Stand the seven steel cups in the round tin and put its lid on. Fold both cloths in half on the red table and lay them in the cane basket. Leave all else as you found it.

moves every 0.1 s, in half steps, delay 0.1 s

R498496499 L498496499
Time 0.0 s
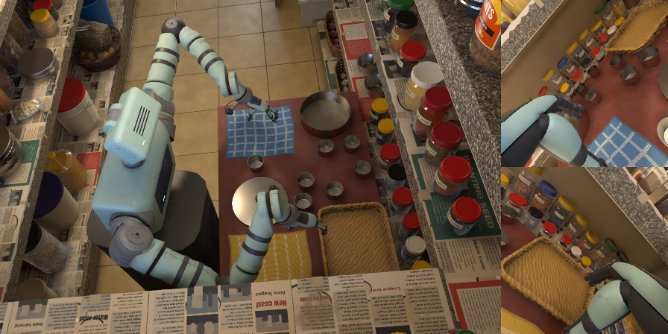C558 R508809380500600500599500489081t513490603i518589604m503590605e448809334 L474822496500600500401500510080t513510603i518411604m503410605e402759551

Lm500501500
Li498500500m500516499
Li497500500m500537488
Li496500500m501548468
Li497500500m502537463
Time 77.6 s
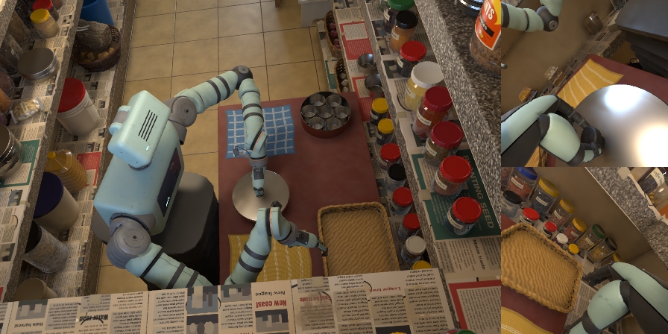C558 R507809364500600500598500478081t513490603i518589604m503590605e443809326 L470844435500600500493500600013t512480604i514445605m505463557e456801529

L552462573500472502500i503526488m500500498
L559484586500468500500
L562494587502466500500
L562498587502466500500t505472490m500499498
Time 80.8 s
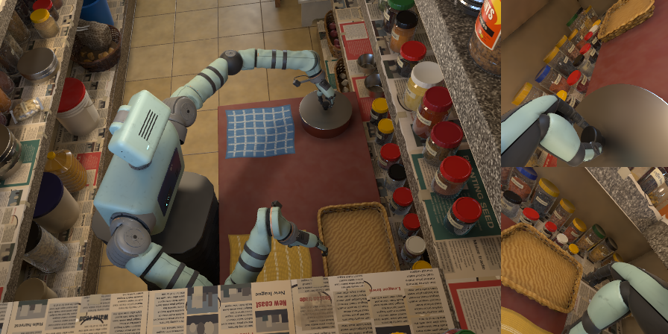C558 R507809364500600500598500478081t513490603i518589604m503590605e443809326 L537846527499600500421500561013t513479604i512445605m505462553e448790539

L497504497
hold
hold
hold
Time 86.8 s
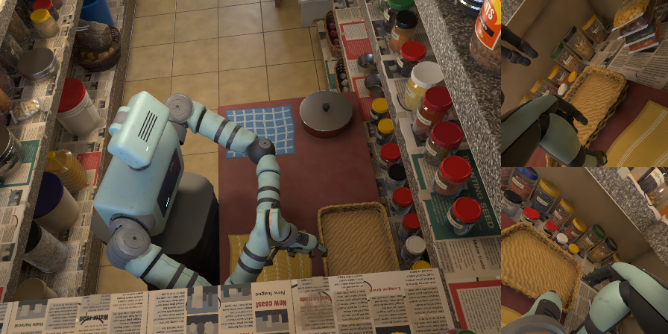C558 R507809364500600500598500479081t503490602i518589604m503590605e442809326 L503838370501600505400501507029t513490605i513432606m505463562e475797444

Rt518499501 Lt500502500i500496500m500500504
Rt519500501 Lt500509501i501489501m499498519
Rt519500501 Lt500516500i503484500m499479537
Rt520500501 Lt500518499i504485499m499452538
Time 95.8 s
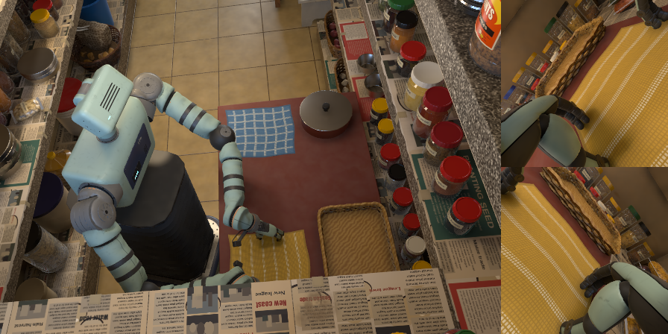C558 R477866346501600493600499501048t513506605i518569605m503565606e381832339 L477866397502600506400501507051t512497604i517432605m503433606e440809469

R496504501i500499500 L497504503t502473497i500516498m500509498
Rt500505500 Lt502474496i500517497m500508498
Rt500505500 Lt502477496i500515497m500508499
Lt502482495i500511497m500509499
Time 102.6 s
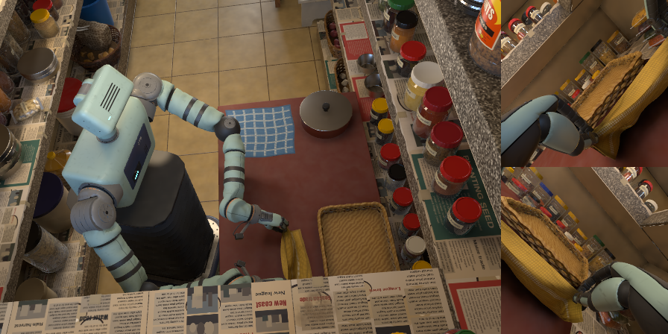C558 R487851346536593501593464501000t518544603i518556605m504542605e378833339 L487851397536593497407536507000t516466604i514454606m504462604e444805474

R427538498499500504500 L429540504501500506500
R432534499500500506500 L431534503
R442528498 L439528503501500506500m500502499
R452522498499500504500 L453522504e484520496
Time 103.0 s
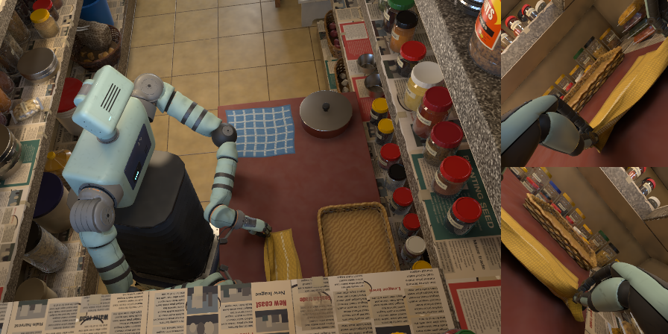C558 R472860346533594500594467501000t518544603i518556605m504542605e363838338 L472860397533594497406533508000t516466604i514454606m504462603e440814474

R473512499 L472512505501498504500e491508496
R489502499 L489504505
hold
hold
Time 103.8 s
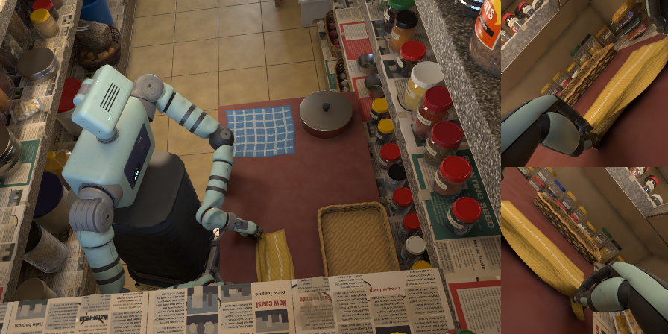C558 R466863345531595500595469501000t518544603i518556605m504541605e357838338 L465863397531595498405531507000t515468604i516453606m504460603e438817474

Li501496500m500496500
Li501496500m500496500
Lt500501500i501496500m500496500
Li501496500m500496500
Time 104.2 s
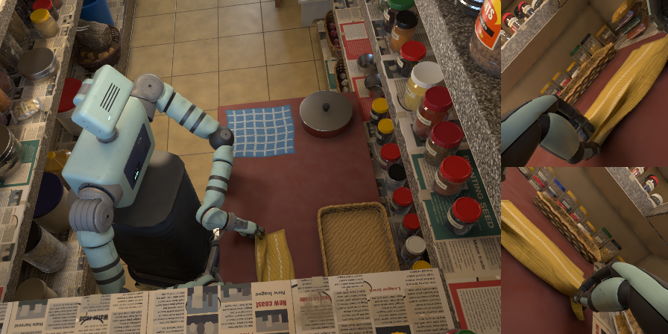C558 R466863345531595500595469501000t518544603i518556605m504541605e357838337 L465863397531595498405531507013t511477605i517448607m504455603e438817474

Li500496500m500495501
Li500496500m500495501
Li500496500m500494501
Li500496500m500494501
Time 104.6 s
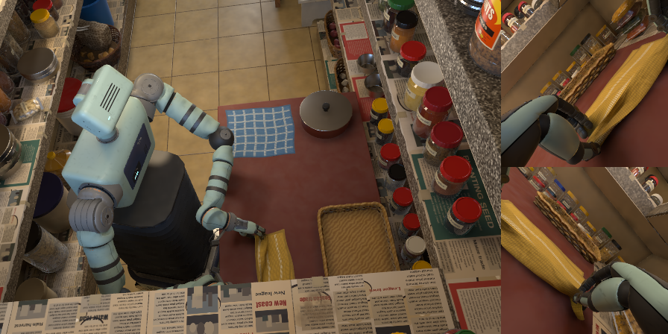C558 R466863345531595500595469501000t518544603i518556605m504541605e357838338 L465863397531595498405531507018t511478605i517444607m504450604e438817474

Li500496500m500494501
Rt496502498i500505500m499504500 Li500496500m500494501
Rt497498499m500504500 Li500496500m500494501
Rm500504500 Lm500494501
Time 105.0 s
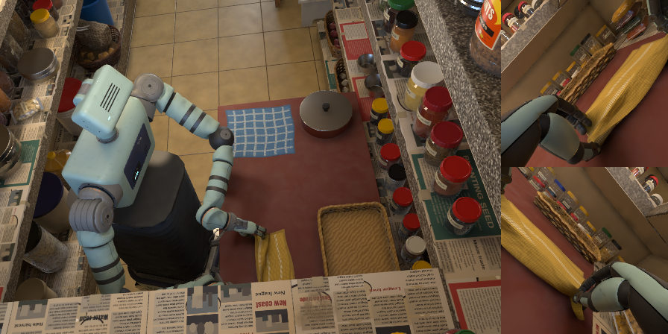C558 R466863345531595500595469501000t518544603i518556605m504542605e357838338 L465863397531595498405531507024t511478605i518439607m504443605e438817474

Rm500504500 Li500498499m500494500
Rt497494501m500504500 Lm500494500
Rt497493501m500504500 Li500500499m500494500
Rt497493501m500504500 Li500503499m500494500
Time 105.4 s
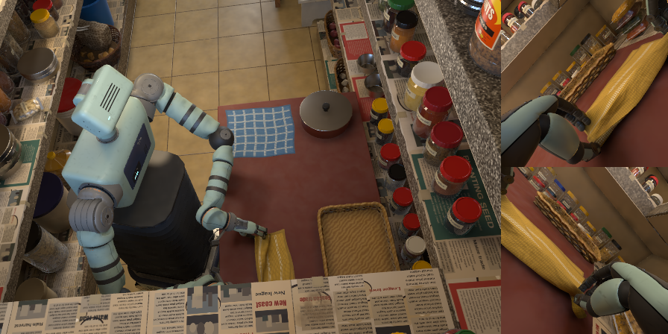C558 R466863345531595500595469501000t516542602i518561605m504546605e357838338 L465863397531595498405531507029t511478605i518436606m504436605e438817474

Rt498492501m500504499 Lm500494500
Rt498491501m500504499
Rt498491501m500504499
Rt498490501m500506500
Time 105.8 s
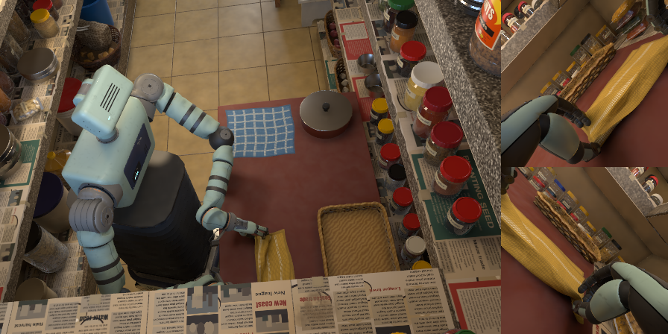C558 R466863345531595500595469501010t513533603i518561605m504551604e357838338 L465863397531595498405531507031t511478605i518439605m504429605e438817474

Rt498492501m500506501
Rm500507501
Rm500507501
Rt502495500i500499500m500502500 L496496501t502508500i500497500m500508500
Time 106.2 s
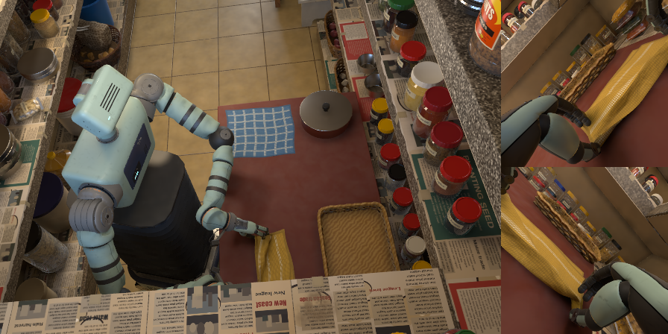C558 R466863345531595500595469501023t511523604i518561605m504558605e357838338 L465863397531595498405531507031t511478605i518439605m504428605e438817474

R486486502t502490500i500505500m500506500 L486486502t502511500i500493500m500504500
R474472503500500502500t502489500i500507500m500506500 L474474505499500502500i500494500
R476462502501500510500 L474464505500500508500
R484458502501500518500 L485458504500500516500t500503500
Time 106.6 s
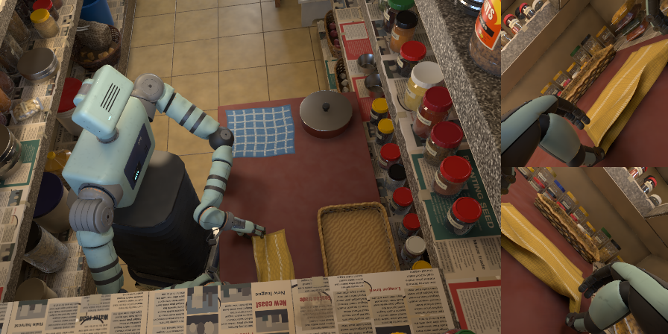C558 R463861345530595500595470501036t512515604i518564605m504564605e355837336 L462861397530595498405530507040t513486605i518434605m504433606e437818474

R492464502501500518500 L492464502501500518500
R499474502500500515500 L497474503500502515500e508488500
R499484502 Le508490500
L498492500500500502500
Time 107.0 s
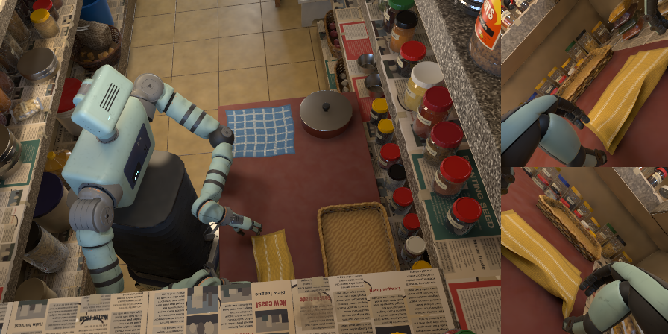C558 R461854345519598500598481501043t513511604i518567605m504567605e359832331 L460854398518598498402518508043t513489605i518433605m504432606e438817475

R498494500
hold
R499496504500500502500t500498500i500502500m500502500 L500498506t500502500i500498500m500498500
R501494529t500493500i500507500m500508500e516510513 L505494528t500507500i500493500m500493500
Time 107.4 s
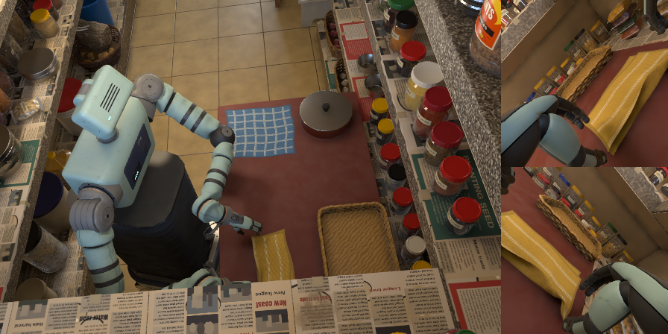C558 R461853345518598500598482501044t513511604i518567605m504567605e360832331 L460853397517598498402517508043t513489605i518433605m504432606e439816475

R506488554499504502500m500507500e527518524 L512490553500502502500i500493500
R508484580497506505500e541522533 L520486577503504503500
R510480596499508504500 L524482593503504505500
R512480602499508504500 L523482597503504505500
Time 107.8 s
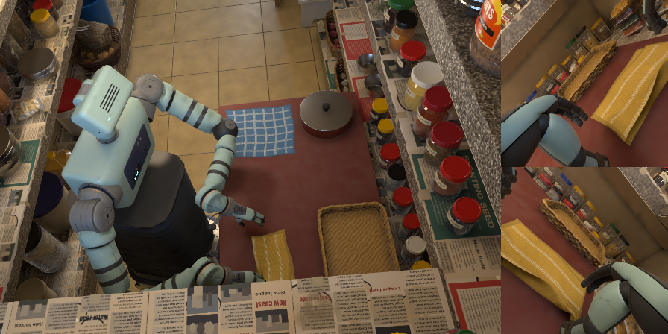C558 R462852355515599499599485499056t513505604i518574605m504574605e365835335 L463852407516599499402516510056t513495605i518426605m504426606e442817485

R512480602499506504500 L525482599503504505500e517482597
R511480600497506505500 L525482599503504505500e513474598
R509480601497508505500 L525482597503504505500e507474597
R510480603499508504500 L525482597503504503500e498472598
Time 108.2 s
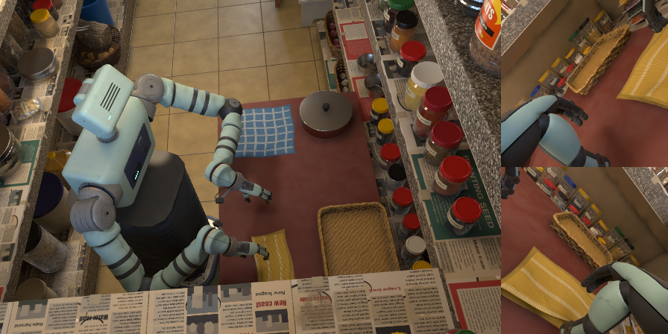C558 R465848377512599497599488493057t513505604i518574605m504574605e378839347 L468848429512599500402512513057t513496605i518426605m504426605e445814506

R511480600500508506500 L525482597503504503500e492468597
R511480600500506506500 L524482599505504505500
R509482601499506504500e553492579 L523480597503504505500
R509482601499508504500e559474559 L524480595503506505500
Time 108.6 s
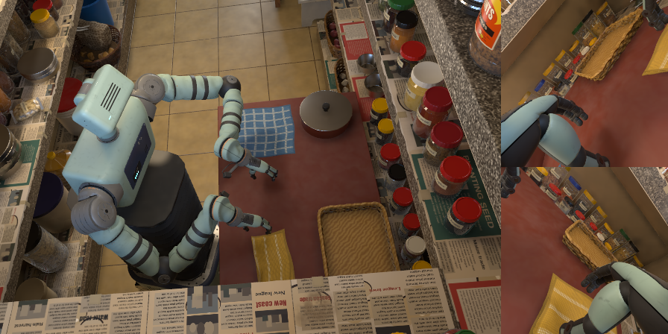C558 R468845399507600496599492487057t513505604i518574605m504574605e391841365 L474845450509600502402509517057t513496605i518426605m504426605e444807528

R509482599499508504500e565460545 L524482595503506505500
R510482596499506504500e567452543 L524482595503504505500
R510480596499506504500e566444547 L524482595503504503500
R510480596500508506500e562436550 L524480593503504503500
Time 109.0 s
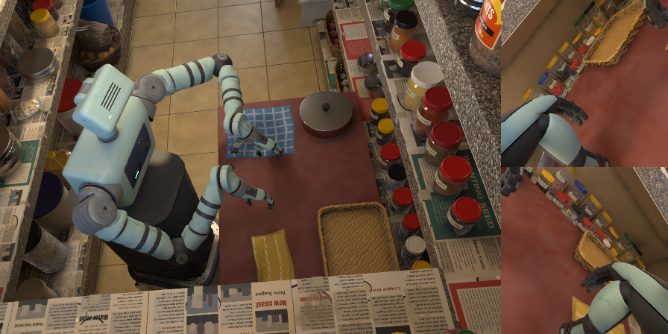C558 R470841421503600494598496482057t513505604i518574605m504574605e404834377 L480842471505600504402505521057t513496605i518426605m504426605e436798547

R510482595500508506500e559432553 L523482591503504503500
R508482579e545438546 L520484577503504503500
R504486557500504502500e532452535 L513486557503502503500
R500490531e517470518 L506490530
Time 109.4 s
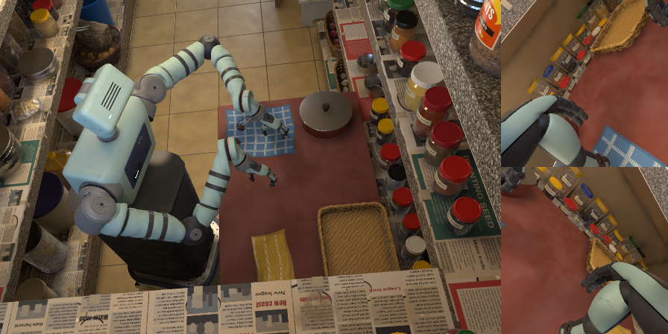C558 R473838442499600492597499477057t513505604i518574605m504574605e416821389 L485839491503600505403502525057t513496605i518426605m504426605e426787560

L502496508502500500500
hold
L497496497
hold
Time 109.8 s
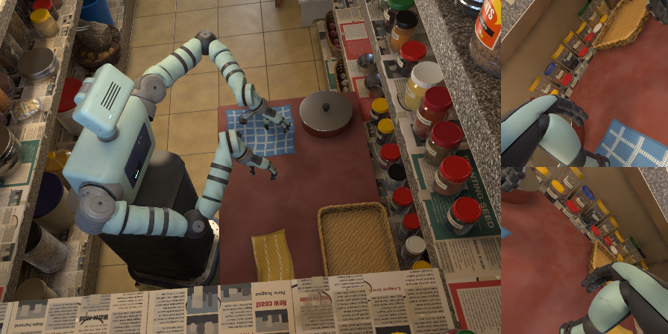C558 R473837446498600493597500475057t513505604i518574605m504574605e419817391 L487838495502600506403501525057t513496605i518426605m504426605e424785562

hold
R497498497 L497498497
hold
hold
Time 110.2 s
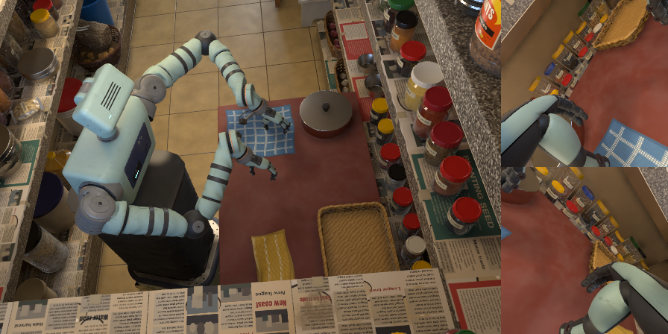C558 R473838446498600493597500475057t513505604i518574605m504574605e418817391 L487838495502600506403501525057t513496605i518426605m504426605e424785562

R497496497
hold
hold
B500501504
B499506517
